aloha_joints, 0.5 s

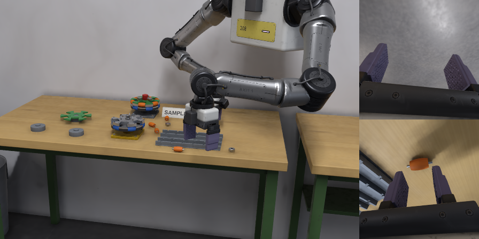R joints 20 55 -104 133 9 -77 -18, 92 -213 62, 1 0 -100, -92 -40 0, 42. L joints 44 37 -46 86 54 -98 32, 563 289 210, 0 0 -100, 0 100 0, 94. Torso joints 530. Base. Camera 1281 1199 645, -55 -78 -31, -82 57 2
[0.772, 0.642, -0.801, 1.492, 0.938, -1.703, 0.560, 1.00, 0.357, 0.951, -1.810, 2.325, 0.159, -1.344, -0.311, 0.44, 0.530, 0.000, 0.000, 0.000]

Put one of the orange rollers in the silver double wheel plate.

[0.772, 0.642, -0.801, 1.493, 0.938, -1.703, 0.560, 1.00, 0.333, 0.917, -1.804, 2.209, 0.148, -1.265, -0.309, 0.44, 0.530, 0.000, 0.000, 0.000]
